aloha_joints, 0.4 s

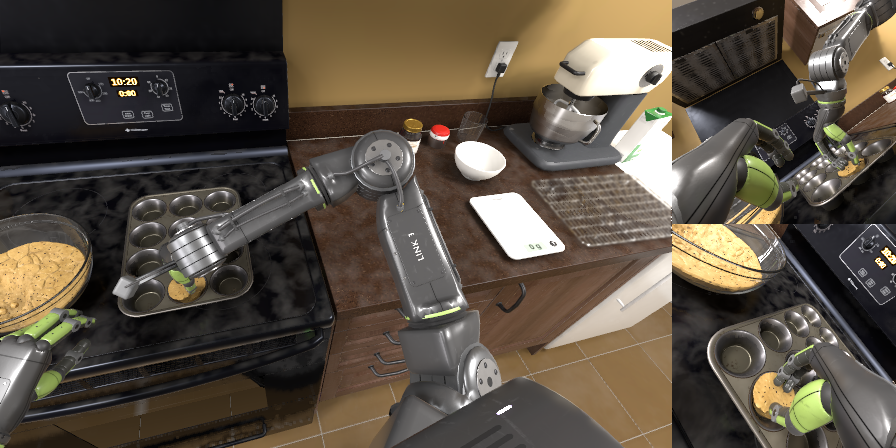R joints -52 147 51 105 78 -65 91, 538 -182 958, 0 0 -100, 94 -34 0, 19, tips 15 28 124, 24 63 125, 6 62 125, -10 40 65, -22 39 59. L joints 108 40 -120 97 -120 -27 -140, 540 -5 1041, 28 -77 -57, -21 53 -82, 23, tips 15 -28 124, 23 -66 125, 6 -65 125, -10 -40 66, -21 -39 60. Torso joints 331. Camera 141 35 1570, 27 -62 -73, -86 -49 10
[1.886, 0.700, -2.087, 1.689, -2.096, -0.480, -2.437, 0.23, 0.015, -0.028, 0.124, 0.023, -0.066, 0.125, 0.006, -0.065, 0.125, -0.010, -0.040, 0.066, -0.021, -0.039, 0.060, -0.902, 2.563, 0.898, 1.832, 1.367, -1.142, 1.597, 0.20, 0.015, 0.028, 0.124, 0.024, 0.063, 0.125, 0.006, 0.062, 0.125, -0.010, 0.040, 0.065, -0.022, 0.039, 0.059, 0.331]

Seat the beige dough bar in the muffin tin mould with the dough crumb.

[1.883, 0.700, -2.085, 1.690, -2.096, -0.480, -2.440, 0.23, 0.015, -0.028, 0.124, 0.023, -0.066, 0.125, 0.006, -0.066, 0.125, -0.010, -0.040, 0.066, -0.021, -0.039, 0.059, -0.899, 2.552, 0.926, 1.824, 1.382, -1.169, 1.570, 0.17, 0.015, 0.030, 0.124, 0.024, 0.061, 0.125, 0.006, 0.061, 0.125, -0.010, 0.040, 0.063, -0.021, 0.039, 0.057, 0.332]
